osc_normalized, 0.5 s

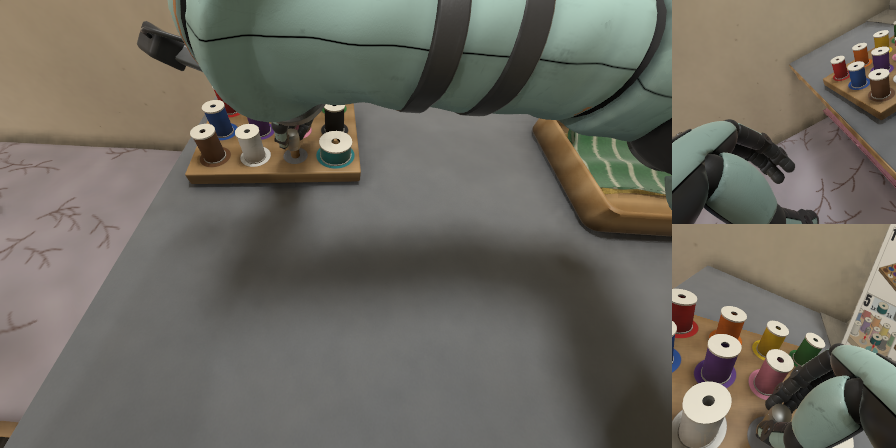R 612 61 55, 16 29 -94, 91 -42 3, 11, tips 13 26 104, 18 47 105, 4 51 105. L 477 367 116, 1 -32 -95, -100 -4 1, 36, tips 13 -15 104, 18 -64 105, 3 -64 105. Base. Head 0 28. Camera 328 1 270, 55 0 -83, 0 -100 0

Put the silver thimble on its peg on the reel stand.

[-0.003, -0.001, -0.058, 0.000, 0.000, 0.000, 1.00, 0.000, 0.000, 0.000, 0.000, 0.000, 0.000, 0.000, 0.000, 0.000, 0.000, 0.000, 0.000, 0.000, 0.000, 0.000, 0.09, 0.000, 0.000, 0.000, 0.000, 0.000, 0.000, 0.000, 0.000, 0.000, 0.000, 0.000, 0.000, 0.000, 0.000]
